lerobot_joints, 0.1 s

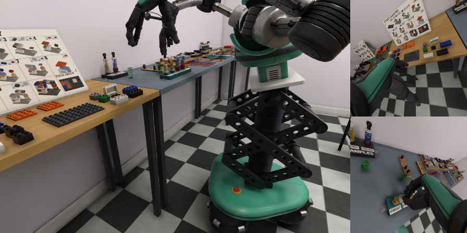R joints 134 16 -109 98 90 -103 133, 519 -49 937, 0 0 -100, 52 -85 0, 8, tips 15 35 125, 24 58 125, 6 58 126, -10 40 58, -22 41 52. L joints 120 114 -68 130 92 -89 27, 362 432 1020, -1 -1 -100, -98 -19 1, 96, tips 15 12 123, 21 -106 124, 4 -106 125, -13 -107 122, -28 -104 102. Torso joints 148. Base. Camera 139 951 1042, 29 -87 -41, -95 -30 -3
{"right_j1.pos": 134.4, "right_j2.pos": 15.6, "right_j3.pos": -108.6, "right_j4.pos": 97.6, "right_j5.pos": 90.4, "right_j6.pos": -103.4, "right_j7.pos": 132.7, "right_grip.pos": 8, "right_thumb_x.pos": 14.8, "right_thumb_y.pos": 34.9, "right_thumb_z.pos": 124.7, "right_index_x.pos": 23.5, "right_index_y.pos": 57.9, "right_index_z.pos": 125.3, "right_middle_x.pos": 6.0, "right_middle_y.pos": 57.8, "right_middle_z.pos": 125.8, "right_ring_x.pos": -9.5, "right_ring_y.pos": 40.4, "right_ring_z.pos": 58.0, "right_little_x.pos": -21.8, "right_little_y.pos": 40.8, "right_little_z.pos": 52.3, "left_j1.pos": 119.8, "left_j2.pos": 113.7, "left_j3.pos": -67.9, "left_j4.pos": 130.1, "left_j5.pos": 92.2, "left_j6.pos": -89.0, "left_j7.pos": 27.2, "left_grip.pos": 100, "left_thumb_x.pos": 15.1, "left_thumb_y.pos": 12.0, "left_thumb_z.pos": 123.1, "left_index_x.pos": 21.1, "left_index_y.pos": -105.7, "left_index_z.pos": 124.2, "left_middle_x.pos": 4.0, "left_middle_y.pos": -106.2, "left_middle_z.pos": 125.3, "left_ring_x.pos": -12.5, "left_ring_y.pos": -106.9, "left_ring_z.pos": 121.6, "left_little_x.pos": -28.1, "left_little_y.pos": -104.4, "left_little_z.pos": 102.2, "t1.pos": 147.5, "forward.pos": 0.0, "left.pos": 0.0, "turn_left.pos": 0.0}

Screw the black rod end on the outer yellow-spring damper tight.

{"right_j1.pos": 135.7, "right_j2.pos": 24.1, "right_j3.pos": -107.9, "right_j4.pos": 108.5, "right_j5.pos": 81.6, "right_j6.pos": -92.1, "right_j7.pos": 113.3, "right_grip.pos": 21, "right_thumb_x.pos": 14.8, "right_thumb_y.pos": 26.9, "right_thumb_z.pos": 124.7, "right_index_x.pos": 23.5, "right_index_y.pos": 66.9, "right_index_z.pos": 125.3, "right_middle_x.pos": 6.0, "right_middle_y.pos": 66.8, "right_middle_z.pos": 125.8, "right_ring_x.pos": -9.5, "right_ring_y.pos": 40.4, "right_ring_z.pos": 60.0, "right_little_x.pos": -21.8, "right_little_y.pos": 40.8, "right_little_z.pos": 54.3, "left_j1.pos": 119.8, "left_j2.pos": 113.8, "left_j3.pos": -68.0, "left_j4.pos": 130.1, "left_j5.pos": 92.2, "left_j6.pos": -88.9, "left_j7.pos": 27.2, "left_grip.pos": 100, "left_thumb_x.pos": 15.1, "left_thumb_y.pos": 12.0, "left_thumb_z.pos": 123.1, "left_index_x.pos": 21.1, "left_index_y.pos": -105.7, "left_index_z.pos": 124.2, "left_middle_x.pos": 4.0, "left_middle_y.pos": -106.2, "left_middle_z.pos": 125.3, "left_ring_x.pos": -12.5, "left_ring_y.pos": -106.9, "left_ring_z.pos": 121.6, "left_little_x.pos": -28.1, "left_little_y.pos": -104.4, "left_little_z.pos": 102.2, "t1.pos": 147.9, "forward.pos": 0.1, "left.pos": -0.1, "turn_left.pos": 0.0}
